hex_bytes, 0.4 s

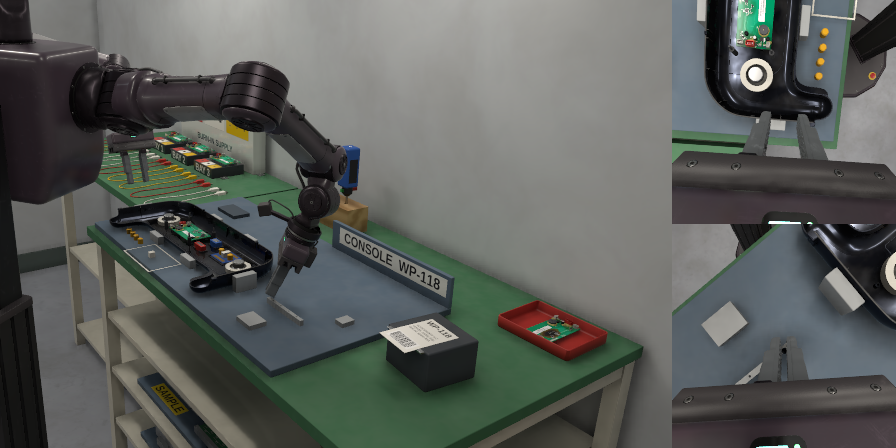R -102 611 1287, -42 91 -2, -5 0 100, 6. L -490 534 1753, 20 94 -27, -80 0 -60, 30. Base. Camera 664, 1 34 94, 100 -4 0

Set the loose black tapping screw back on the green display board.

A46B4A75F70A7F4A09FF5800800800800800800BA7800800800
